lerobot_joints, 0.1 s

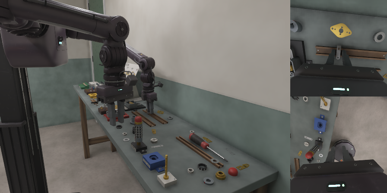R joints 98 80 -109 117 -80 -3 -3, 382 -360 171, 0 0 -100, -77 -64 0, 23. L joints 79 21 -113 66 -59 -3 -23, 563 152 21, 8 3 -100, 35 -94 0, 23. Torso joints 851. Base. Camera 409 -974 411, 10 96 -26, 99 -11 -1
{"right_j1.pos": 98.4, "right_j2.pos": 79.5, "right_j3.pos": -108.5, "right_j4.pos": 116.8, "right_j5.pos": -79.9, "right_j6.pos": -3.4, "right_j7.pos": -3.1, "right_grip.pos": 20, "left_j1.pos": 79.4, "left_j2.pos": 21.2, "left_j3.pos": -113.0, "left_j4.pos": 66.0, "left_j5.pos": -59.4, "left_j6.pos": -3.4, "left_j7.pos": -22.6, "left_grip.pos": 21, "t1.pos": 851.1, "forward.pos": 0.0, "left.pos": 0.0, "turn_left.pos": 0.0}

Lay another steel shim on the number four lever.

{"right_j1.pos": 98.4, "right_j2.pos": 79.4, "right_j3.pos": -108.5, "right_j4.pos": 116.7, "right_j5.pos": -79.9, "right_j6.pos": -3.4, "right_j7.pos": -3.1, "right_grip.pos": 20, "left_j1.pos": 79.1, "left_j2.pos": 20.9, "left_j3.pos": -113.1, "left_j4.pos": 65.3, "left_j5.pos": -59.1, "left_j6.pos": -3.3, "left_j7.pos": -23.0, "left_grip.pos": 9, "t1.pos": 851.0, "forward.pos": 0.0, "left.pos": 0.0, "turn_left.pos": 0.0}
